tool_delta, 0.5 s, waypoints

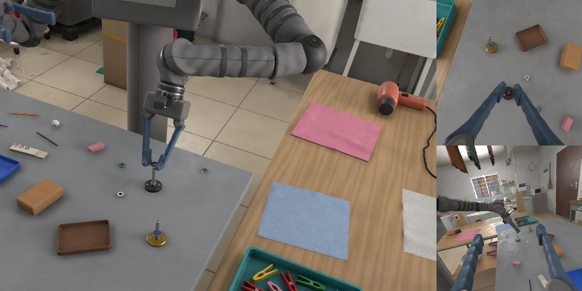R -412 452 1035, 88 7 -47, -47 3 -88, 124. L -75 667 818, -14 90 -41, -94 0 33, 17. Camera 1539, 7 59 80, 99 -12 0

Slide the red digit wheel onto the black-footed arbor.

R500500500 L486505510500499500483
